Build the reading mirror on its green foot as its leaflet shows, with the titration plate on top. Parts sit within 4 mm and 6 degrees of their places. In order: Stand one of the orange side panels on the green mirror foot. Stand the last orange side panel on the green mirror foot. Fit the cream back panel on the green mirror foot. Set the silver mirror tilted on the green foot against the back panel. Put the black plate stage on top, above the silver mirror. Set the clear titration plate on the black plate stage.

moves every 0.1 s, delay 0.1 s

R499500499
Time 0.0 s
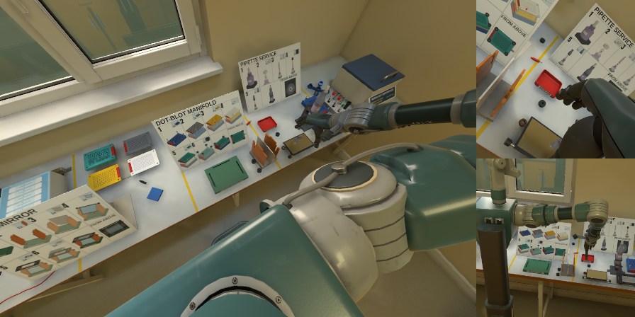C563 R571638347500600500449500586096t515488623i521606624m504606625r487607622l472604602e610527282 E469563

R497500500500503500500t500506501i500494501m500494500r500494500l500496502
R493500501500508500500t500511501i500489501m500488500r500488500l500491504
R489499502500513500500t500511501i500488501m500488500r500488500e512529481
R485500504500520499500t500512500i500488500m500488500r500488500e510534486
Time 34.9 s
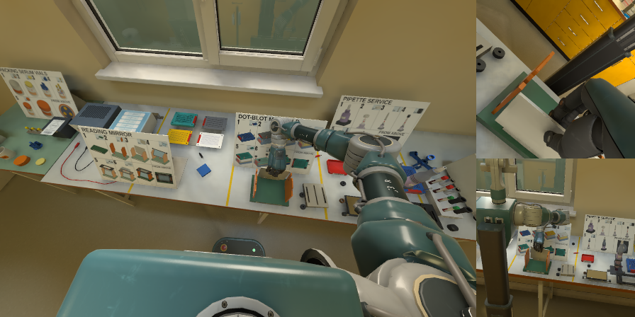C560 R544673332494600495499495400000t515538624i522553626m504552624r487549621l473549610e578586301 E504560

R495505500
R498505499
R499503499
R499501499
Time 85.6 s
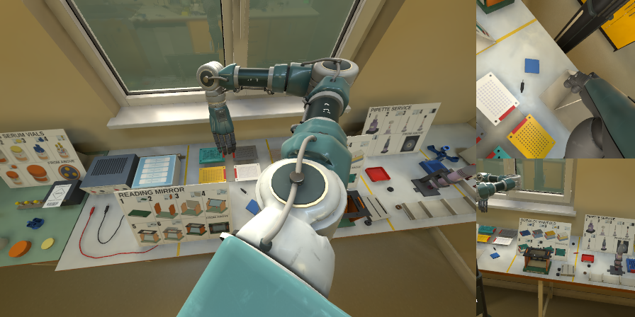C555 R487617362490595530532531410096t515468610i521625610m504626611r488627608l470621589e555555345 E442555

hold
R510500503499495499500
R521501509499490498500
R536503517498483496500
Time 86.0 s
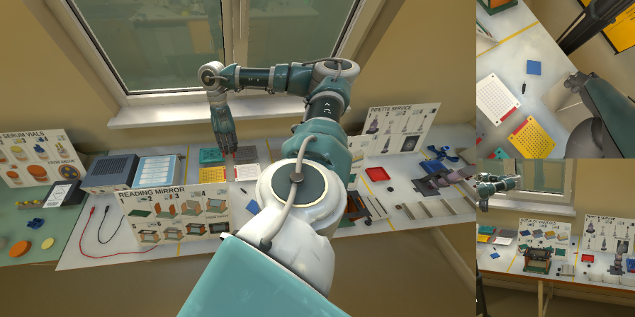C555 R490617363489595528536530412096t515468610i521625610m504626611r488627608l470621589e556555345 E442555

R547504522497477495500
R554505526496473494500
R557505528496472493500
R558506529496471493500
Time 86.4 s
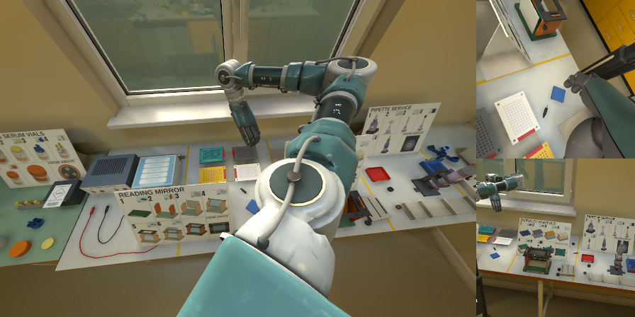C555 R509619373488597520564523427096t515468610i521625610m504626611r488627608l470621589e562552341 E442555

R558505529496471493500
R558505529497471493500
R558507528497471493500
R557512528497471493500e513495490
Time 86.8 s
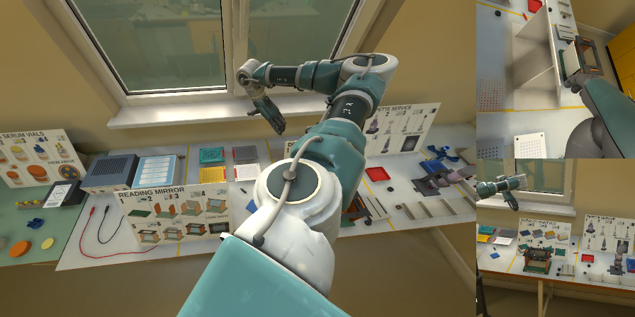C555 R532621384491599510590513458096t515468610i521625610m504626611r488627608l470621589e568549336 E442555

R555517527497472494500
R548526524497475494500
R541534520498479495500
R529541515499484496500
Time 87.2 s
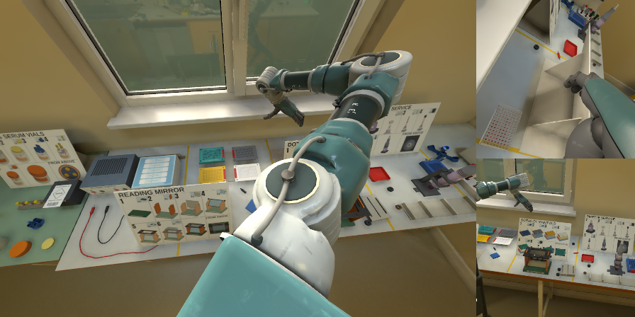C555 R553630394497600502600504493096t515468610i521625610m504626611r488627608l470621589e572547333 E442555

R521545511500489497500
R512549506500493498500
R506550503500496499500
R501551501
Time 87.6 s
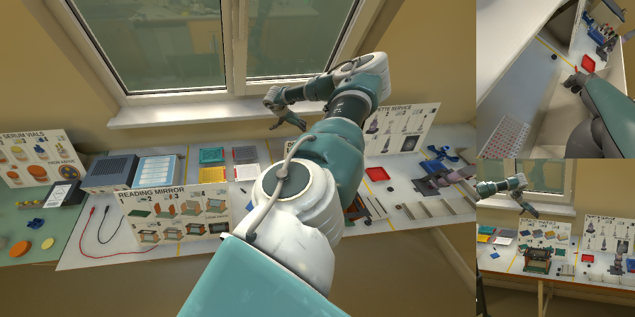C555 R562649399500600500600500508096t515468610i521625610m504626611r488627608l470621589e568550337 E442555

R499550499
R499550498501500500500
R499550498
R499550498
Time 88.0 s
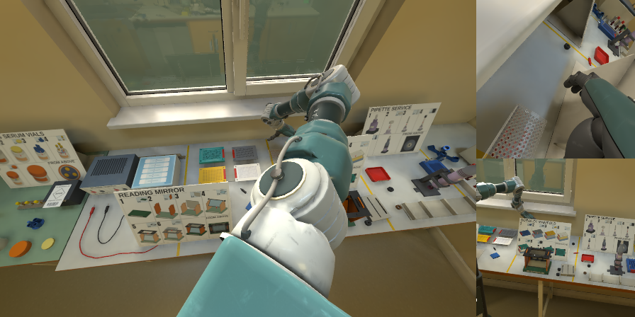C555 R562670399500600500600500508096t515468610i521625610m504626611r488627608l470621589e558559343 E442555

R499546498
R500536498e474532503
R500525498e479525501
R499512498
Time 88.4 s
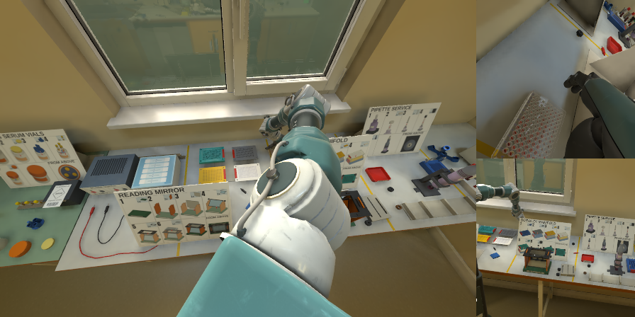C555 R562688399500600500600500508096t515468610i521625610m504626611r488627608l470621589e545575345 E442555

R500504497
hold
hold
hold
hold
